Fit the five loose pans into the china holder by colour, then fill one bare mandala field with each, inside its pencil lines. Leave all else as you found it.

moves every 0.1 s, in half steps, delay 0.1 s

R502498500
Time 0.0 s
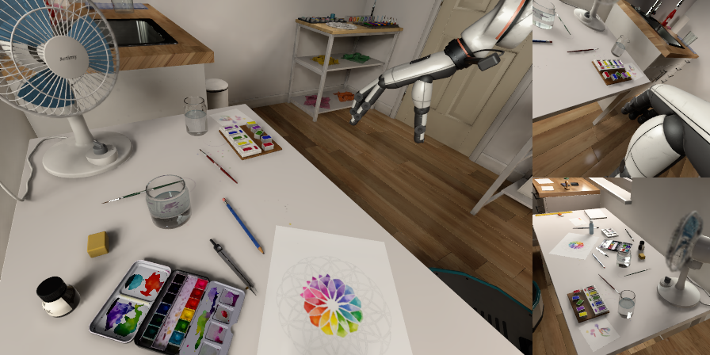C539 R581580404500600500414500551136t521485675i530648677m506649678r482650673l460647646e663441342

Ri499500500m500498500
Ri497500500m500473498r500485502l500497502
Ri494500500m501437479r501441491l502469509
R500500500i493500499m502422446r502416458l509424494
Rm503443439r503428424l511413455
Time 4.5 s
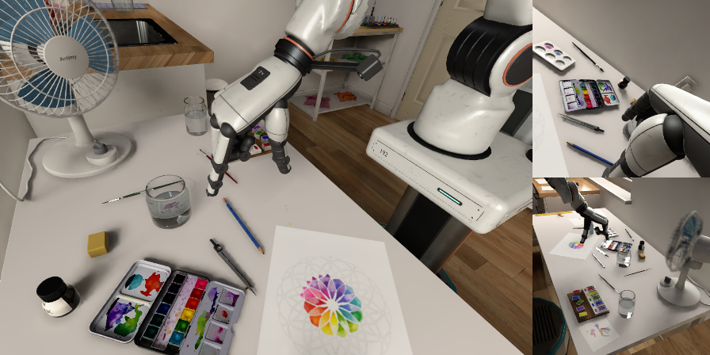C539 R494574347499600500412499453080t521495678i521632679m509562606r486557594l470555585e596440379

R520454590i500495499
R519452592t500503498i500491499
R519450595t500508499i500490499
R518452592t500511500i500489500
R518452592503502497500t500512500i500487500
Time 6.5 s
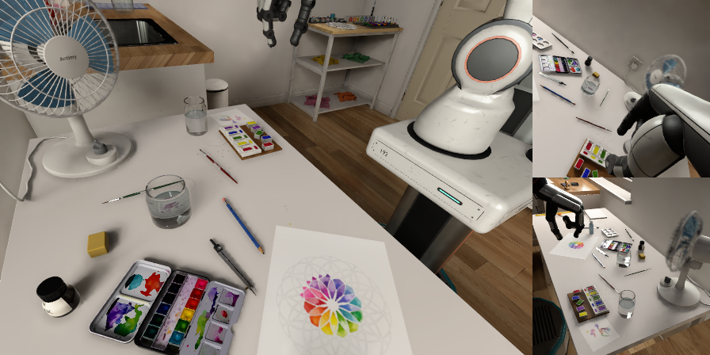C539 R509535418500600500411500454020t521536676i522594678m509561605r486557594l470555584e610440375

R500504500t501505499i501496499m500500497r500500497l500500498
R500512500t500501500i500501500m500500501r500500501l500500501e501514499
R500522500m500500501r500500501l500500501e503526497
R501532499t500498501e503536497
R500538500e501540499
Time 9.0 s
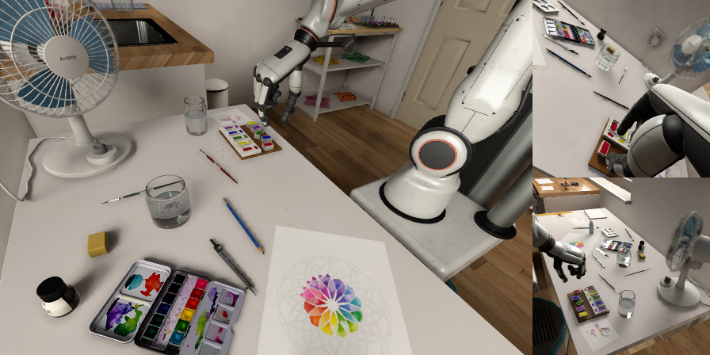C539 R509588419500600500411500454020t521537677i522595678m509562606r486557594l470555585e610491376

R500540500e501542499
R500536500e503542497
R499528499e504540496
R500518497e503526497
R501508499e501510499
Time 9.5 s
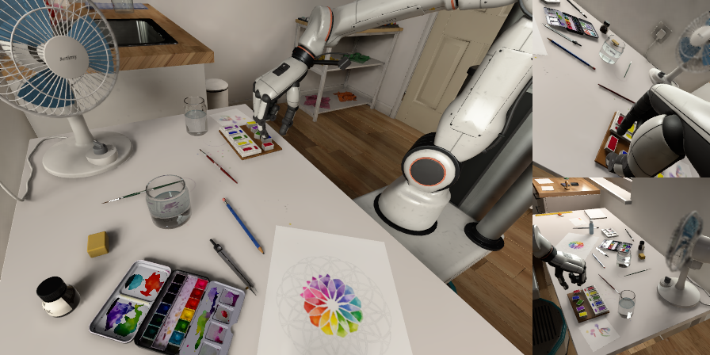C539 R509597418500600500411500454020t521537677i522595678m509562606r486557594l470555585e610502375

hold
hold
R494512500
R489522503
R489530503
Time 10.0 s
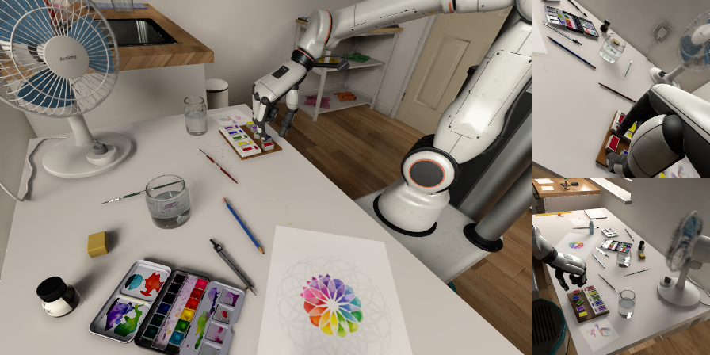C539 R508599419500600500411500454020t521537677i522595678m509562606r486557594l470555585e609502377

R492528503
R501520504501502501500
R510508507
R517502508
R516502507
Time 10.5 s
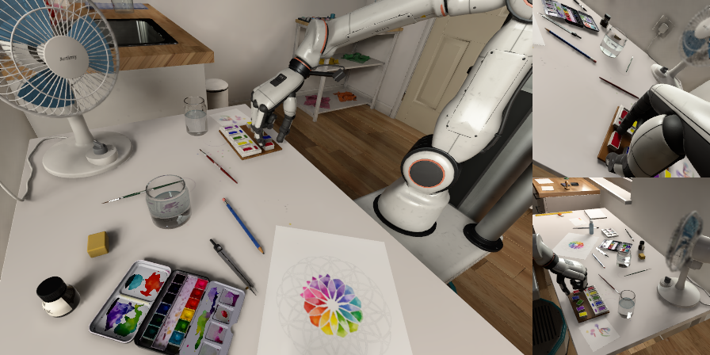C539 R509603420499600500411499454021t521537677i522597678m509562606r486557594l470555585e608502377

R506500503i499498500
R494500497
R493500496i499498500
Ri500498500
Ri500499500
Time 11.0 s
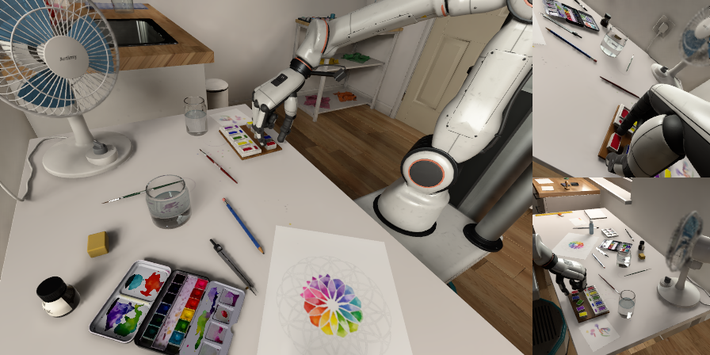C539 R509603420500600500411500454020t521537677i521595678m509562605r486557594l470555585e608502377

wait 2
R499504499
R499508499
R496510499
R496510499
R499506499500502500500
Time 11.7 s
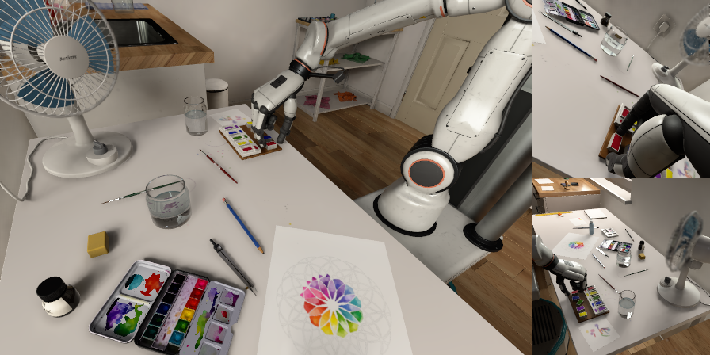C539 R508605420500600500411500454020t521537677i521595678m509562605r486557594l470555585e607502378

hold
Ri500501500
hold
Rt500503500i500496500
Rt500505500i500495500
Rt500505500i500494500
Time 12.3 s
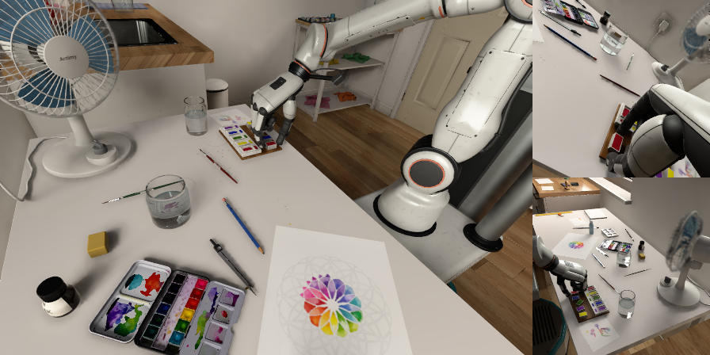C539 R508605420500600500411500455017t521540677i521594678m509562605r486557594l470555585e607502378

Rt500505500i500494500
Rt500503499i500495499m500500499r500500499
Rt500506498i501492497m500500497r500501497l501501497
R500502500t501509497i502489496m500499495r500500496l501501496
Rt501510498m500500495r500500496
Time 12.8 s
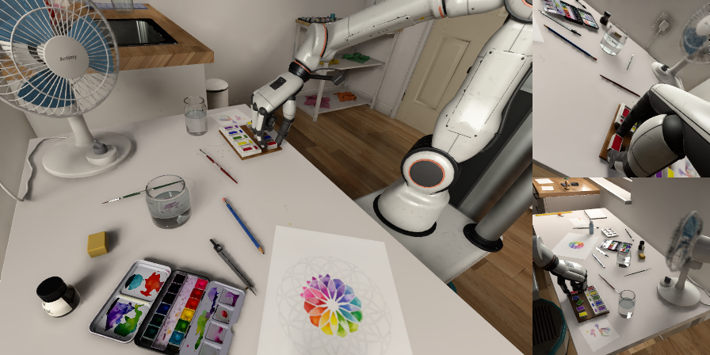C539 R508606420500600500411500455012t521542676i522589677m509562603r486557591l470556582e607502378

R500498500t501510498i501492498m500500495r500500496l501501496
R500488500m500500495r500500496
R499474499m500500496r500500496l501501497
R497462497m500500496r500501496l500501497
R492458494500498500500m500500496r500501496l500500497
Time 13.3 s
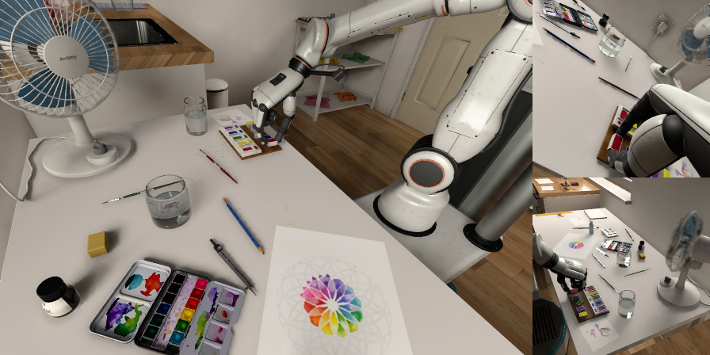C539 R508601420500600500411500455012t522543676i522589678m509562596r486557585l470558577e608502377

R475470486m500500496r499501496l500501497
R456488476499498499500m500500496r499501496l500501497
R441502469499496499500
R435504466500496500500m500501497r500502498l500501498
R448504470
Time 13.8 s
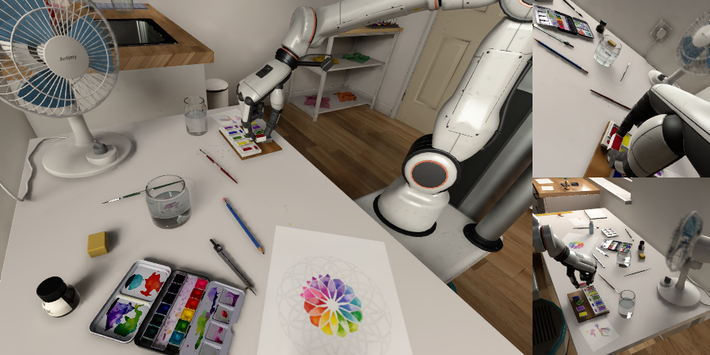C539 R495597413501600500412501453012t522543676i522589678m510562590r486559580l469559573e603502381

R467502482500498503500
R486500492m500501500r499502499
hold
hold
hold
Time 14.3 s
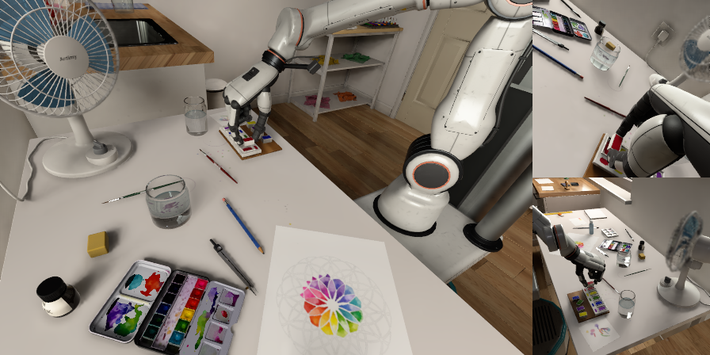C539 R491598411500600500412500452013t522543676i522589678m510564589r485561579l469560572e601502382

R500510503
R499522504
R500524503500502500500
R501516501
R500508500
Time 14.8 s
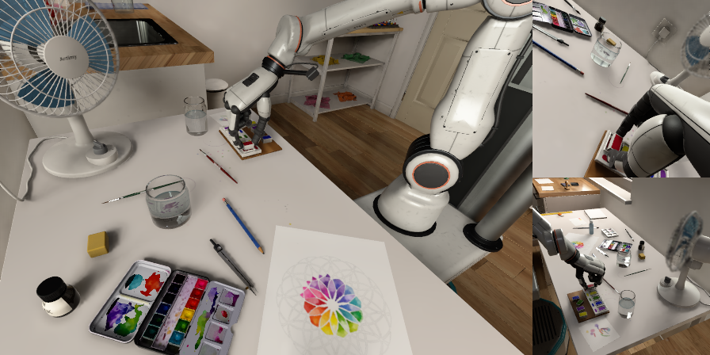C539 R491602412500600500412500452012t522543676i522589678m510564589r485561579l469560572e600502383

R500504500
hold
hold
Rt501507498i501494499
Rt500502500i500498500
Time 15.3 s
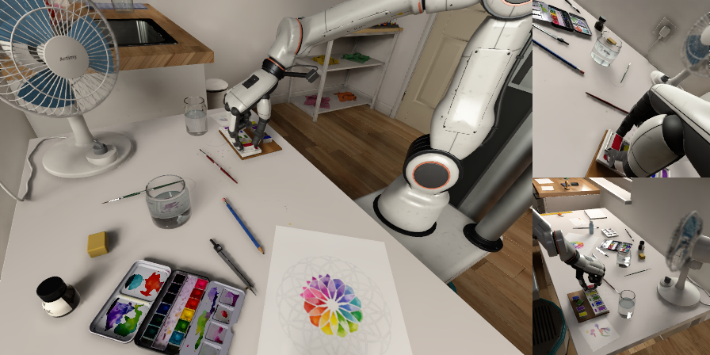C539 R490602412500600500412500452013t522543676i522590678m510564589r485561579l469560572e599502383

Rt500499500i500501500
Rt500498500
Rt500498500i500502500
Rt500498500i500502500
Rt500497500i500503500
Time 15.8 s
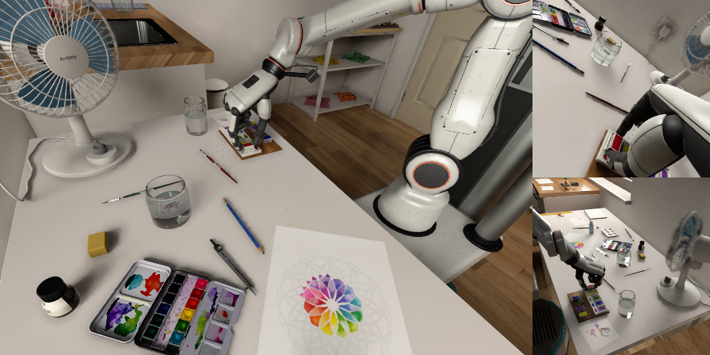C539 R490602412500600500412500452016t522541676i522592678m510564589r485561579l469560572e599502383

Ri500503500
Rt500497500i500501500
hold
R501496499t500498500r501500500l499500500
R501486499
R501476501m500499505r501498503l500498503
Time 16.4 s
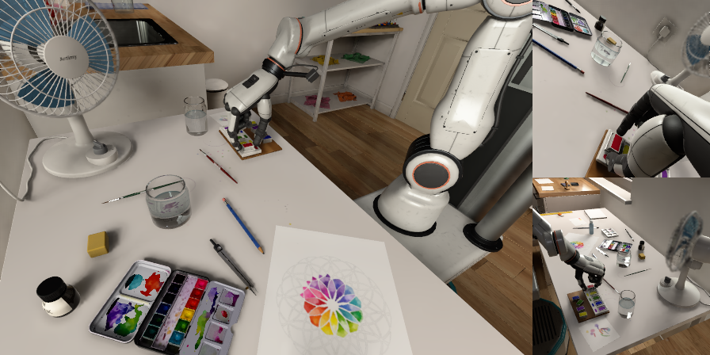C539 R491601412500600500412500452021t521537676i522594678m510564589r486561579l468560572e600502383

R506472506i500501500m500499508r500499505
R513476513m499499508r500495507l502497508
R527492530500502500500r499498508l501499504
R542506548500504500500m499500503r499499506l502497505
R555512561500504500500m500500503r499501505l501498504
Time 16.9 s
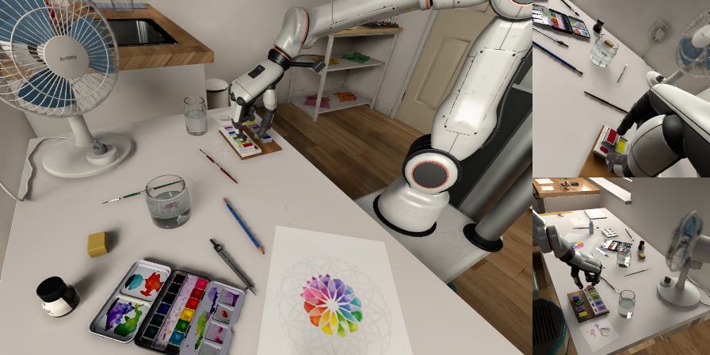C539 R496598418500600500411500454021t521537676i522596678m509562598r486557589l469556579e603502381

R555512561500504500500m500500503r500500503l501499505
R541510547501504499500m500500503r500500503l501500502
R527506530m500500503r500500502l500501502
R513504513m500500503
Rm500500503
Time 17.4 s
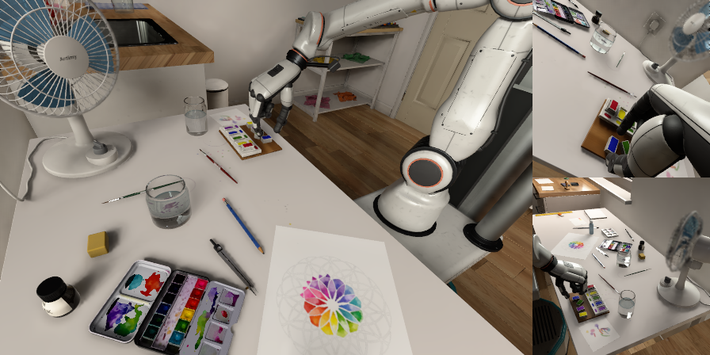C539 R506600429499600500410499456021t521537676i522596678m509562602r486557593l470555584e603502381

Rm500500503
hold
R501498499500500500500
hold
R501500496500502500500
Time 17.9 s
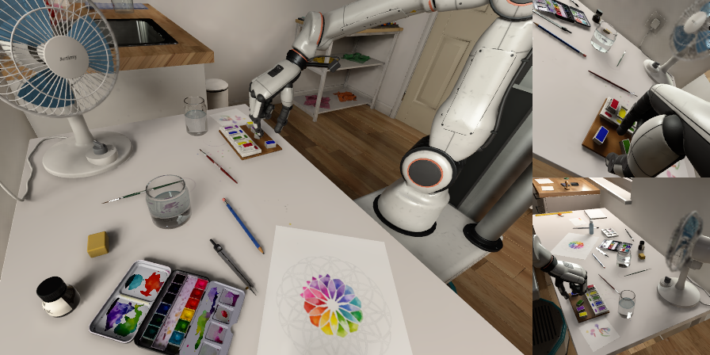C539 R506600429500600500410500456021t521537676i522596678m509562605r486557594l469555585e604502381

R503502489500504500500
R503502477500506500500
R504504467500508500500
R504510467500508500500
R504516479500506500500
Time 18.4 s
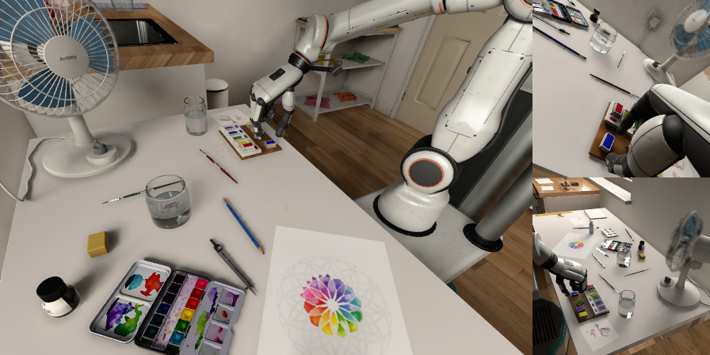C539 R507602423500600500408500461021t521537676i522596678m509562605r486557594l469555585e608502377

R501518490
R501518496
R500514500
hold
hold
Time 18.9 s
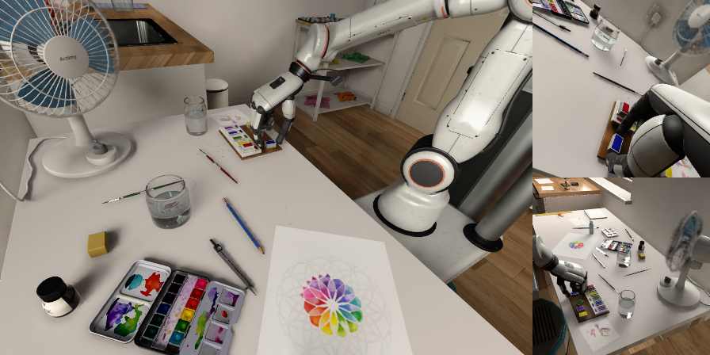C539 R507605421500600500407500463020t521537676i522595678m509562605r486557594l469555585e608502377

Rt500502500i499498500
Rt500504500i500496500
hold
Rt500504500i500495500
Rt500503500i500495500
Rt500503500i500495500
Rt500501500i500496499
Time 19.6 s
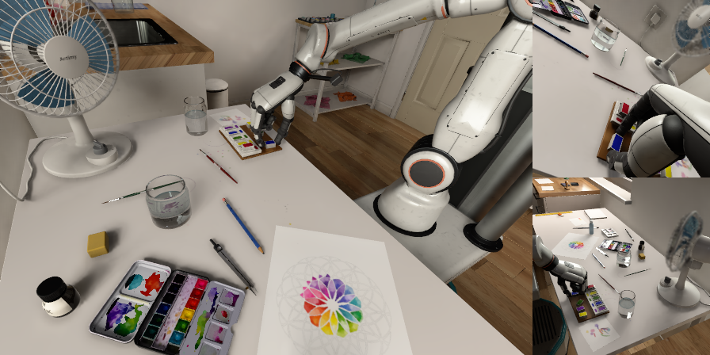C539 R507605421500600500407500463014t522542676i522593679m509562605r486557594l469555585e608502377

Rt500504499i501492498m500500498r500500498l501500498
Rt500508498i501489497m500499495r500500496l501501496
Rt500509497r500500496
R501498499t500509498i501490498m500500495r500500496l501501496
R501488499t501509498m500500495r500500496l501501497
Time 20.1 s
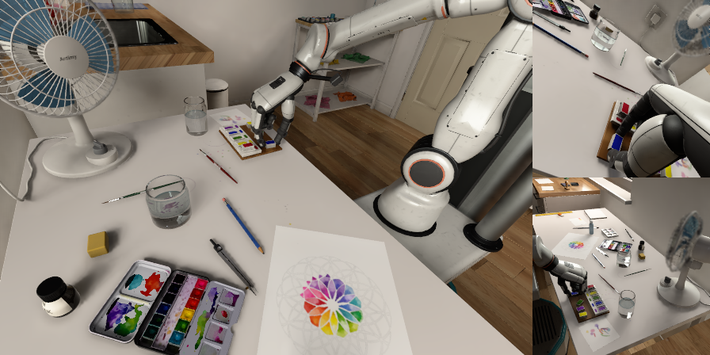C539 R507605421500600500407500463011t521544676i522590678m509561601r486557590l470556581e608502377

R500474500r500501496l501501497
R496462501m500500496r500501496l500501497
R489458506m500500496r500501496l500501497
R472470511500496500500
R452486517500494500500m500500496r500501496l500501497
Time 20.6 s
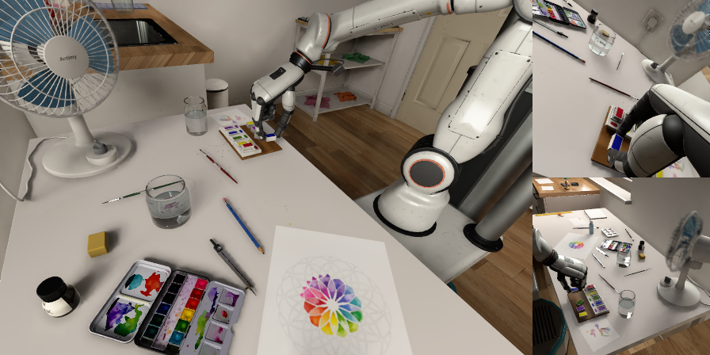C539 R505597422500600500407500462011t522543676i522590678m510562594r486558584l470558576e608502377

R429500528499492499500
R414504535500490500500m500501497r500501497l500501497
R411506535499490501500m500502498r499502498
R421504531500490503500
R443502523
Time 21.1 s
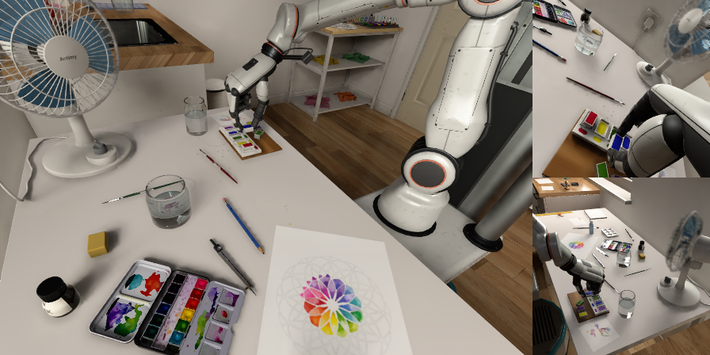C539 R485597431501600499411501454012t522543676i521590678m510563589r486560580l469559572e588504393

R467500513500496503500
R486498506
hold
hold
hold
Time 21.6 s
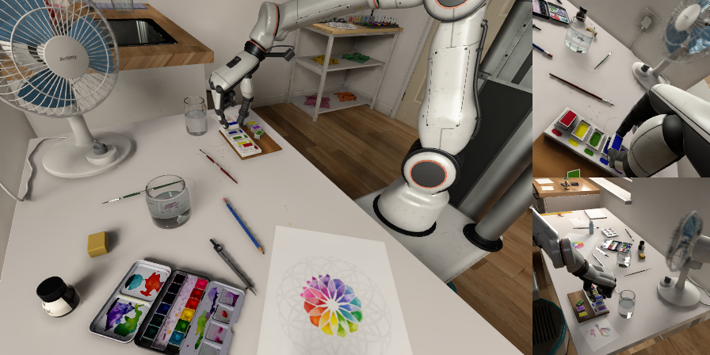C539 R478597433500600499413500452012t522543676i521590678m510563589r486560579l469559572e584505396

R500500500
hold
R500506500
R503514500500502500500
R503520500
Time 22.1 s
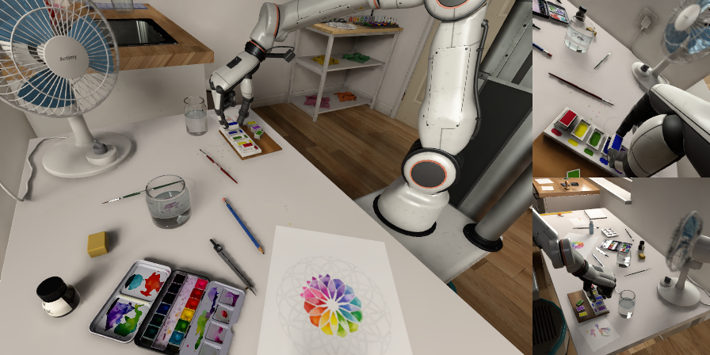C539 R478599434500600499412500452012t522543676i521590678m510563589r486560579l469559572e583505396

R501520499
R500514500
hold
hold
Rt500507498i501493498
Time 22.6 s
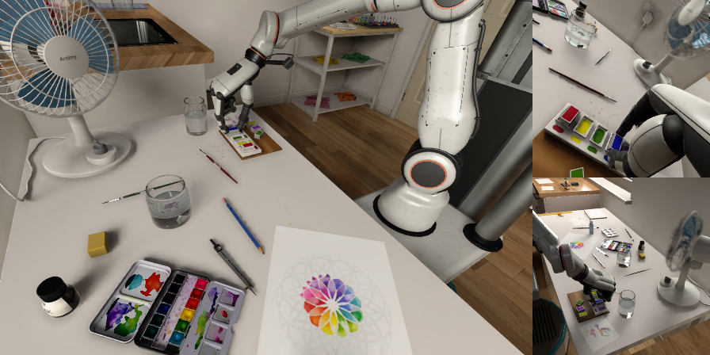C539 R478602434500600499412500453012t522543676i522590678m510563589r486560579l469559572e583506396

Rt500502499i500498499
Rt500499500i500501500
Rt500499500i500501500
Rt500498500i500502500
Rt500498500i500502500
Rt500495500i499506500m500499502r500499502l500499502
Rt500494501m500500503r501496504
Rt500494501i500503500m499499510r500498509l501497507
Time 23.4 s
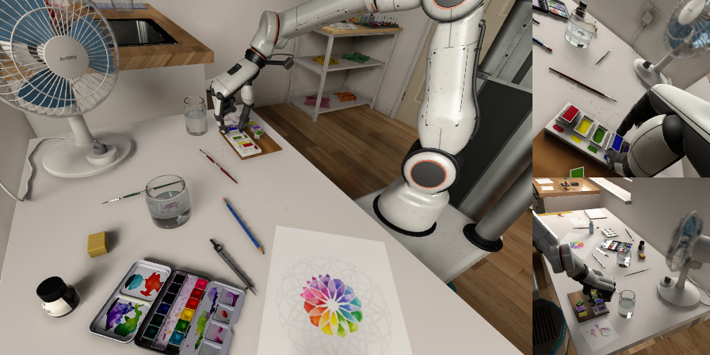C539 R478602434500600499412500452019t521539676i521595678m510563590r486560581l469559573e583506396

Rt500495501m499499506r500499506l501498504
R501498499i501499500m499499510r500500504l501498508
R501488499t500496500m500500508r500500503
R503476500l501499506
R507470504t500503500r500500503
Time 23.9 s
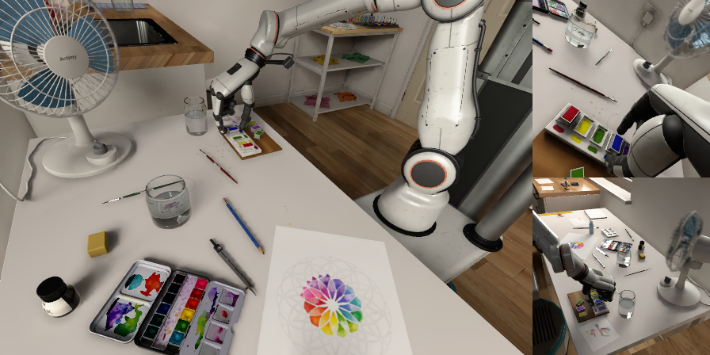C539 R478601434500600499412500452025t521533677i522597678m509561603r486557589l469556582e583505396

R516476507500498500500r500500503
R534490517500496500500t500504500i499499500m500500501r500500503
R554504528500492500500
R568512534500490500500
R571514534500490500500
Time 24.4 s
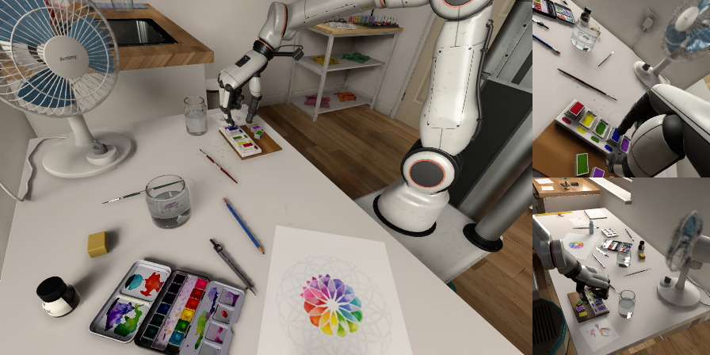C539 R487598438499600500414499449021t521537677i521597679m509561605r486557593l470555585e588504395

R557510528501492499500
R534506517
R517504508500498497500
hold
hold
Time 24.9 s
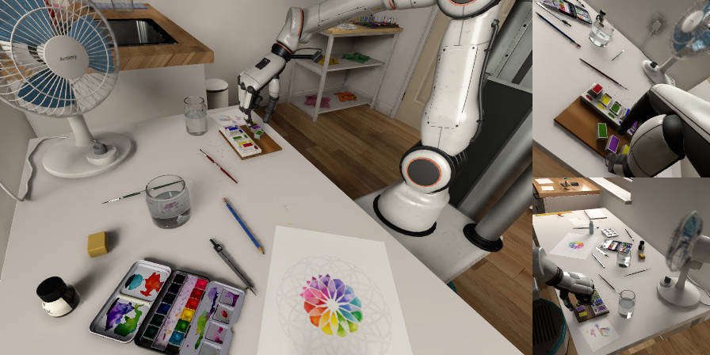C539 R498600444499600500417499445021t521537677i521596679m509561605r486557593l470555585e590504396

hold
hold
hold
R501498499
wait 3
R497502497500498500500
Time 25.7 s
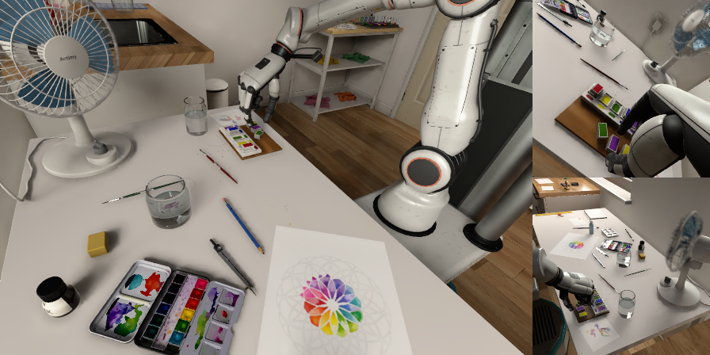C539 R498600444500600500417500445021t521537677i521596679m509561605r486557593l470555585e590504396

R492508497500496500500
R490516496500496500500
R493520499
R497518497
R500512497
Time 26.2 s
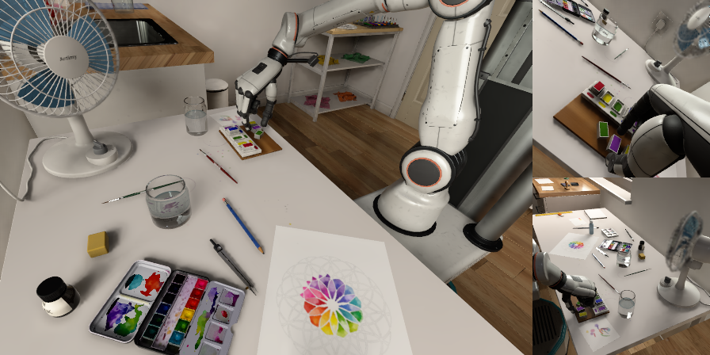C539 R496604443500600500418500443021t521537677i521596679m509561605r486557593l470555585e587505398

R501506499
R500502500
hold
Ri500499499
Rt500503500i500495500
Rt500505500i500494500
Rt500505500
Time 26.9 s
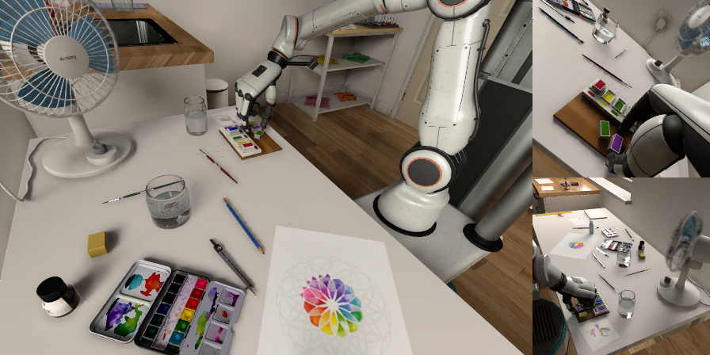C539 R496605443500600500418499443019t521538677i521595678m509562605r486557593l470555585e587505398

Rt500505500i501494499
Rt500502500i501494499
Rt500505499i501490498m500500497r500500498l500501498
Rt500509497i501488497m500499495r500500496l501501496
Ri501489497r500500496
